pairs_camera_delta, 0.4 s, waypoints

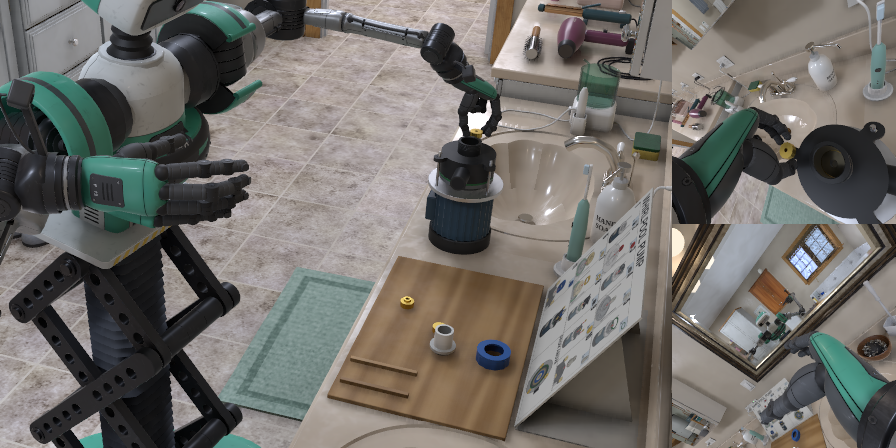R -145 -76 1077, 74 -29 61, 67 34 -65, 96, tips 15 -12 123, 21 106 124, 4 106 125, -13 107 122, -28 104 102. L 294 -195 2008, -4 86 51, -93 15 -34, 30, tips 15 -24 124, 24 -70 125, 6 -70 125, -10 -40 66, -22 -39 59. Base. Camera 1077, 4 -86 -51

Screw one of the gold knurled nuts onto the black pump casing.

R: position x=+0 y=+0 z=+0 | L: position x=+1 y=-1 z=+0 rotation rx=+2.2 ry=-40.2 rz=-24.4 grip=+1 thumb thumb_x=+0 thumb_y=+0 thumb_z=+0 index index_x=+0 index_y=+0 index_z=-1 middle middle_x=+0 middle_y=+0 middle_z=+0 ring ring_x=+0 ring_y=+0 ring_z=+0 little little_x=+0 little_y=+0 little_z=+0 | base forward=+0 left=+0 turn_left=+0.0
